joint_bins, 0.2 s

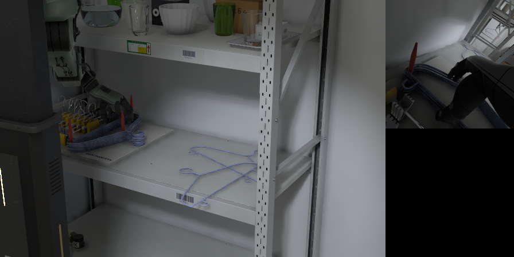R joints -33 56 24 -42 -93 120, 730 231 66, 15 -9 -98, 13 -99 11, 90, tips 19 1 148, 31 110 150, 8 111 150, -14 48 80. Torso joints 604. Base. Camera -1274 -1101 901, 84 41 -35, 44 -90 -1

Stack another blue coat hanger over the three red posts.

129 122 140 127 124 123 201 128 128 128 128 128 128 128 128 128 128 128 128 128 128 128 128
